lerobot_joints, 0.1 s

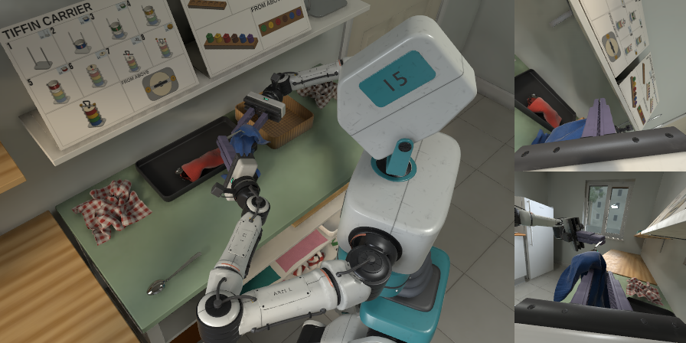R joints 93 57 -110 85 8 57 -106, 524 -119 1007, 9 99 -10, 100 -9 0, 31. L joints 93 48 -101 129 -15 -39 -7, 523 -8 1077, 73 -69 0, -24 -25 94, 2. Torso joints 290. Base. Camera 51 764 1942, 29 -61 -74, -90 -43 0
{"right_j1.pos": 93.3, "right_j2.pos": 56.8, "right_j3.pos": -109.8, "right_j4.pos": 85.3, "right_j5.pos": 7.6, "right_j6.pos": 56.7, "right_j7.pos": -106.4, "right_grip.pos": 24, "left_j1.pos": 92.7, "left_j2.pos": 48.3, "left_j3.pos": -101.2, "left_j4.pos": 129.4, "left_j5.pos": -15.2, "left_j6.pos": -38.6, "left_j7.pos": -6.8, "left_grip.pos": 2, "t1.pos": 290.3, "forward.pos": 0.0, "left.pos": 0.0, "turn_left.pos": 0.0}

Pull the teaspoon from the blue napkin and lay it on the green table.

{"right_j1.pos": 93.3, "right_j2.pos": 56.8, "right_j3.pos": -109.8, "right_j4.pos": 85.3, "right_j5.pos": 7.6, "right_j6.pos": 56.8, "right_j7.pos": -106.5, "right_grip.pos": 24, "left_j1.pos": 92.6, "left_j2.pos": 48.3, "left_j3.pos": -101.1, "left_j4.pos": 129.5, "left_j5.pos": -15.3, "left_j6.pos": -38.6, "left_j7.pos": -6.7, "left_grip.pos": 0, "t1.pos": 290.2, "forward.pos": 0.0, "left.pos": 0.0, "turn_left.pos": 0.0}
